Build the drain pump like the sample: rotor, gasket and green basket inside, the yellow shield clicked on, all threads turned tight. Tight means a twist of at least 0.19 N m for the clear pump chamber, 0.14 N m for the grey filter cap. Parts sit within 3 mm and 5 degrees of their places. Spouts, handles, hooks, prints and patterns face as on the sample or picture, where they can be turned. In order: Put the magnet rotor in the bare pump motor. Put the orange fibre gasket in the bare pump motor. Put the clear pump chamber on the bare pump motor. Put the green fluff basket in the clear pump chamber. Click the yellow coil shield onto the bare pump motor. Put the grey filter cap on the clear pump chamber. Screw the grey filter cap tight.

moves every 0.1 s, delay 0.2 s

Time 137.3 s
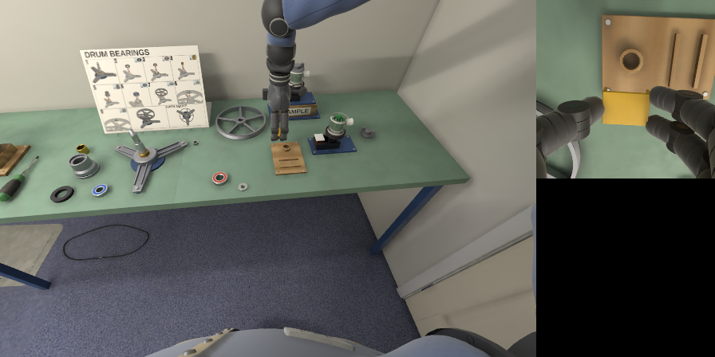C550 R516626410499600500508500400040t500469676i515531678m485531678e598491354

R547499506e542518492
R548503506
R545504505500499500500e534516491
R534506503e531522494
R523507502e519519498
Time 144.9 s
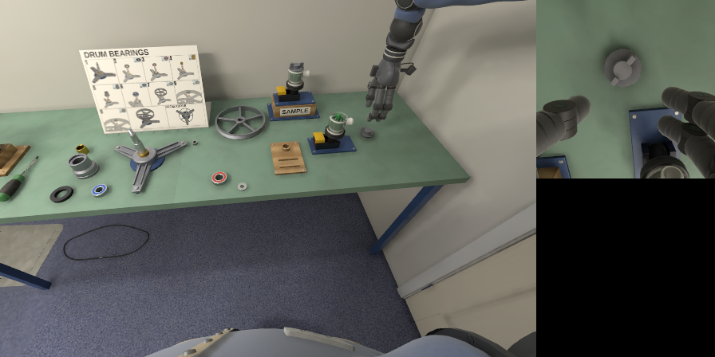C550 R600624431500600500494500400066t500455677i515543678m485543678e643506336

R500510499e502512503
hold
hold
hold
R499505499500498500500
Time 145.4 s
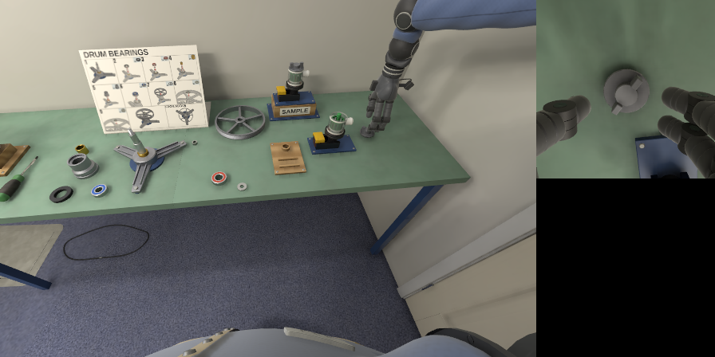C550 R602632431500600500491500400066t500455677i515543678m485543678e645511336

R499512499500497500500
R499519499
R499522499
R499519499
R499513498t500501500m500499500e500515505
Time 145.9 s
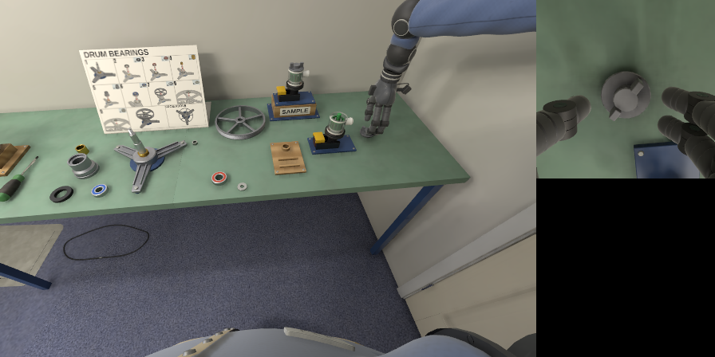C550 R602639431500600500494500400066t500455677i515543678m485543678e645516338

R499506499t500504499i500497500m500497499e501513503
R499503499t500502500i500498500m500498500
R499502499t500504500i500496500m500496500
Rt500499500i500499500m500499500
Rt500505500i500492500m500495500
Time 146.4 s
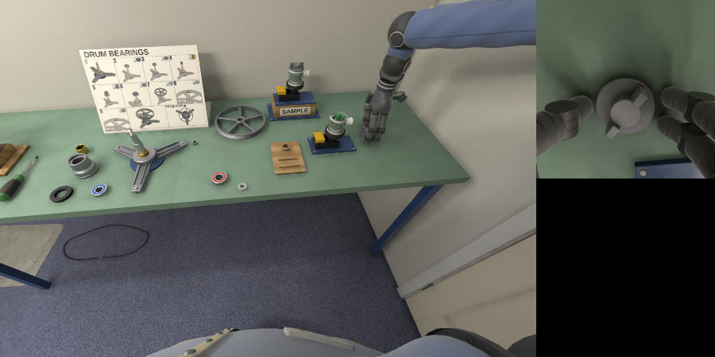C550 R602644432500600500494500400063t500457676i515543678m485542678e645519339

Ri500495500
hold
Rt500505500i500496500m500495500
Rt500505500
Rt500505500i500496500m500495500
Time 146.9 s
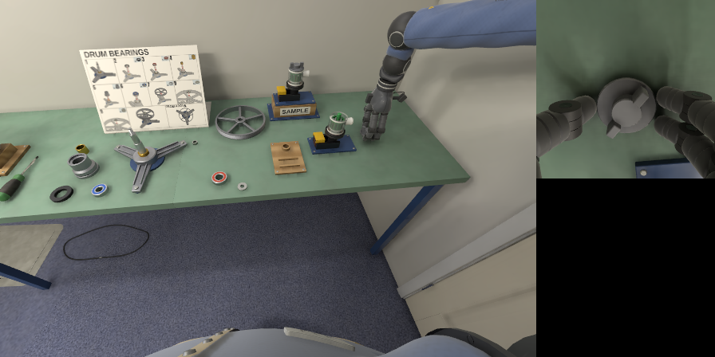C550 R602644432500600500494500400055t500461677i515538678m485539678e645519339

Rt500499500i500501500m500495500
Rt500502499i500499500m500499500
Rt500507498i500495499m500497499
Rt500512498i500492499m500494499
Rt500512498i500491499m500493499
Ri500490499m500492499
Rt500511498i500489499
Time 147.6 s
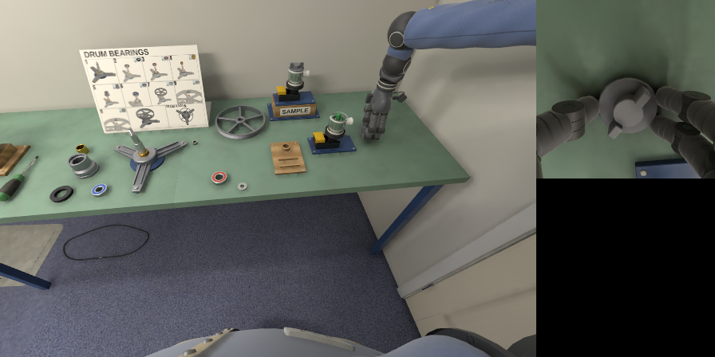C550 R602644432500600500494500400049t500465676i515537677m485535678e645519339

Rm500491499
hold
R499500499
R499495499
R499485499500498500500
R497472498500495500500
R492462496500491500500
R486455494500486500500
R480455492500484500500e492474497
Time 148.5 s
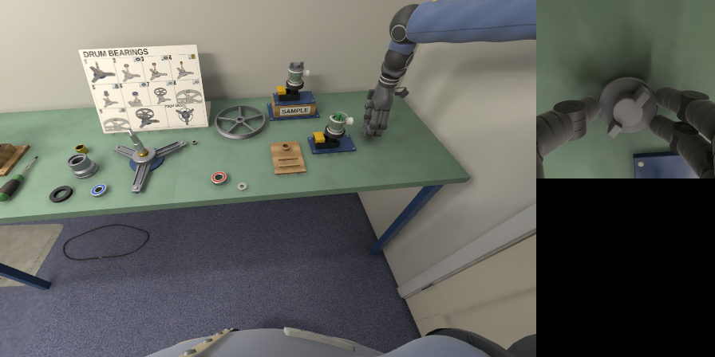C550 R601637431500600500499500400048t500465677i515536678m485534678e645514336

R475459490500484500500e490474498
R471463487500484500500
R467467486500484500500
R463470485499484500500
R460475484499484500500
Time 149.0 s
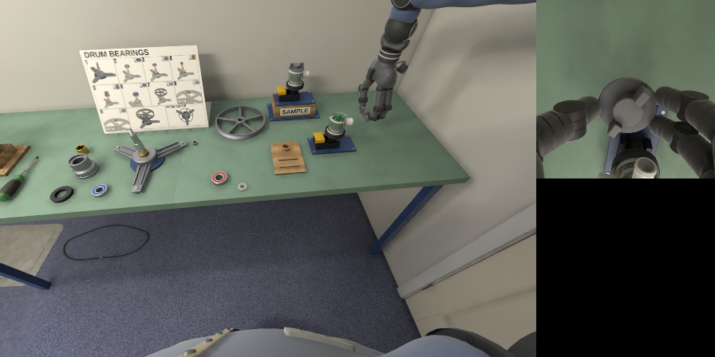C550 R589615426500600501529501404048t500465677i515536678m485534678e642500334

R459480483500484500500
R459487482500484500500e484488505
R465495485499486500500
R475503490499490500500
R486507494500493501500
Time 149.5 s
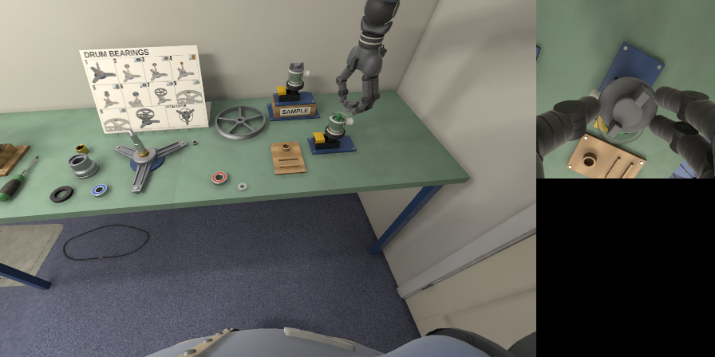C550 R567605418500600501556500417048t500465677i515536678m485534678e634492336

R495504497500497501500
hold
hold
hold
R499500499500499500500
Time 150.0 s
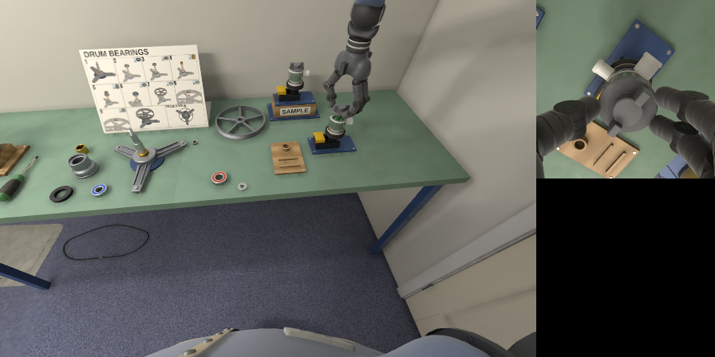C550 R563607416500600500563500422048t500465677i515536678m485534678e633493337

R500503498
R500507498
R499508499
R499506499
R499504499
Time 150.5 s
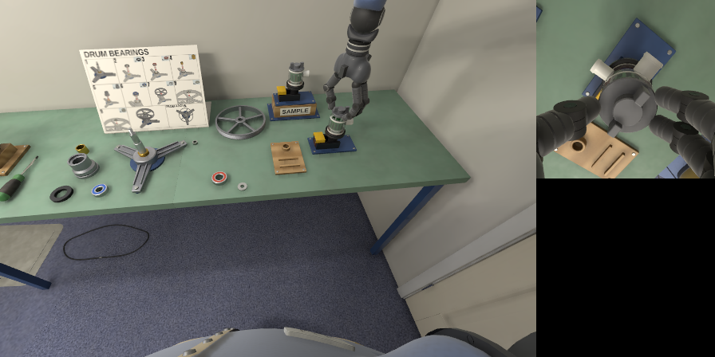C550 R563610416500600500564500423048t500465677i515536678m485534678e633494338

hold
hold
R499499499500506500500t500516496i500486497m500489498
R499499499500515500500t500530489i500475493m500478494
R499499500500529500500t500544479i500464487m500466488e502508503
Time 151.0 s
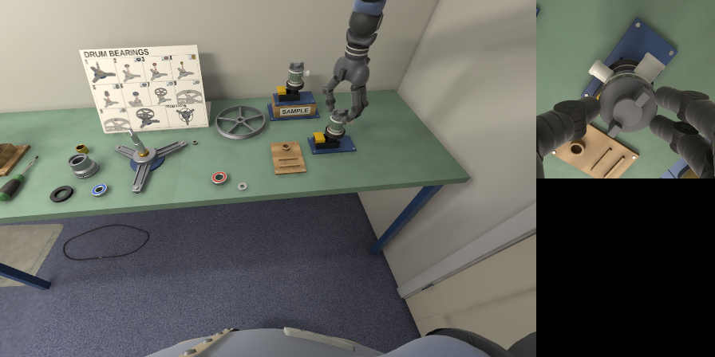C550 R563612416500600500561500421048t500465677i515536678m485534678e634495338

R500500500500542500500t500544478i500463486m500466487
R500500499500548499500t500544479i500461486m500465487
R501504500499548499500t500535483i500465488m500468488e502514505
R501504501500548500500e503513504
R502504500500549500500t500535482i500467488m500469488e506514502
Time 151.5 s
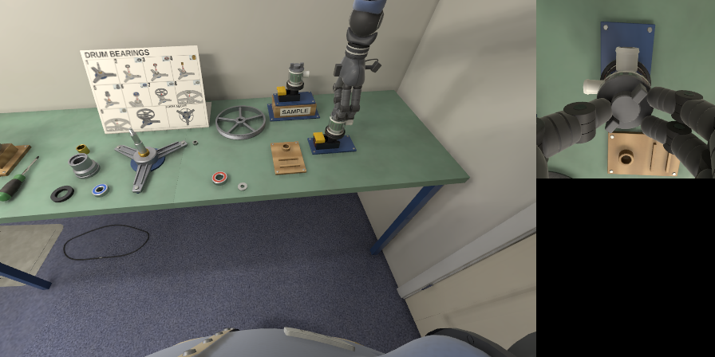C550 R563611416500600500491500400028t500478672i515529676m485526676e636500340

R502505499500540500500t500531485i500470490m500472490
R501505499500521500500t500514495i500484496m500486496
Rt500491503i500502501m500505501
R501505498501500499500t500481504i500510502m500513502
Rt500477504i500512502m500516501
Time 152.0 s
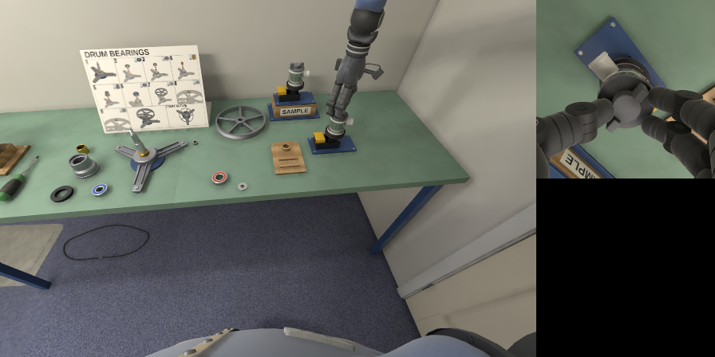C550 R563611417499600499440499420028t500478673i515530676m485527677e637503340

Rt500475505i500513502m500514501
Rt500474505i500505500m500504500
Rt500475504i500501500
R501496497500498500500t500496500i500495500m500495500e501496498
R504487490500493500500t500499499m500495500e503483490
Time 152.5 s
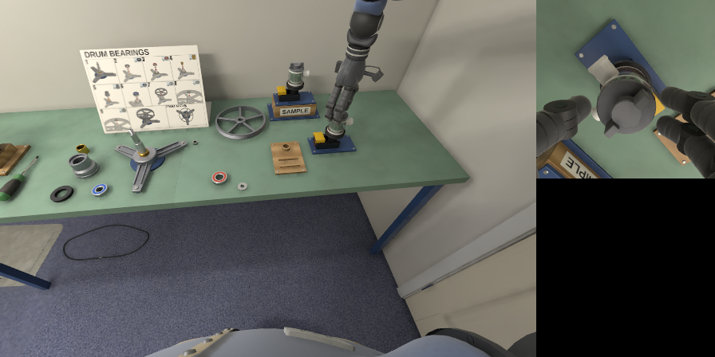C550 R564613416500600500441500420070t500450677i515542678m485542678e637504339

R507485482500490500500t500499499i500495500m500495500e507480485
R507491474500489500500t500510499i500493499m500493499e513489484
R504497471500489500500t500503500i500498500m500498500e515496486
R497500472500488500500t500509500
R488499476500488500500t500509499i500495499m500495499
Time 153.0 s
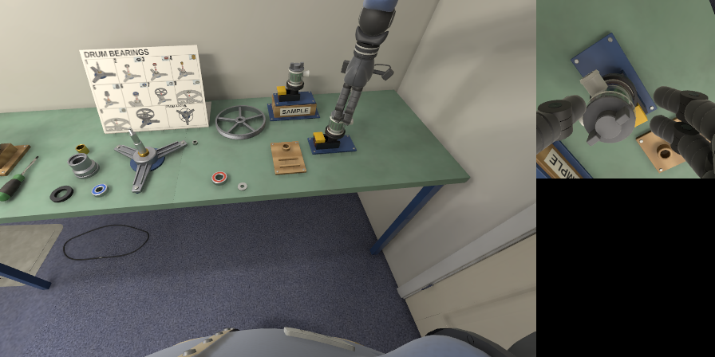C550 R567609406500600501455500411057t500454676i515534678m485534678e642496332

R481498482499489500500t500527494i500481495m500481495
R478498491499489500500t500500501i500502500m500502500
R477499501500489500500t500497502m500508502
R480500510500489500500
R486500519500489500500t500492502
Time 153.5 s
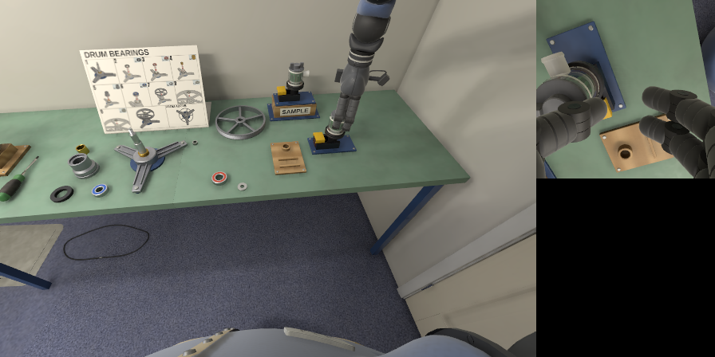C550 R558609399500600501476501403040t500469675i515531677m485531677e639495333

R494500524500489500500t500492502e484499511
R504500526500489500500t500493501e489500508
R513499523500488500500t500495501e496501504
R521499517500489500500e504502499
R526499510501489500500t500498500e510502494
